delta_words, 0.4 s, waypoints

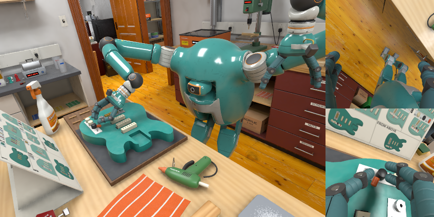R -331 425 746, -74 50 -45, -67 -42 62, 17, tips 0 -18 146, 12 17 147, -12 16 146. L 360 264 570, 0 100 0, -99 0 13, 126, tips 0 75 145, 12 -74 147, -12 -74 147. Base. Camera 1397, -5 48 88, 99 11 0

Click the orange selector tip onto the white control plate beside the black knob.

R down 6 tipnear 6 cw 1 tipright 3 open 1t500500500i500500500m500500501 L right 0 tipaway 0 B500500500
